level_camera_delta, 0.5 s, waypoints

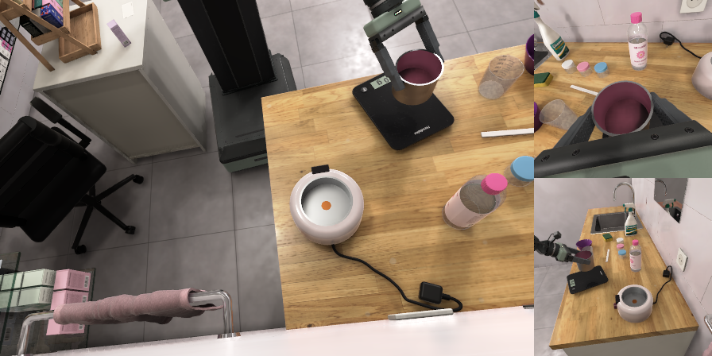R 210 628 493, 41 61 -68, -85 -1 -52, 93. Camera 1696, -18 90 39, 98 19 0

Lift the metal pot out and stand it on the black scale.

R499546500500500500479
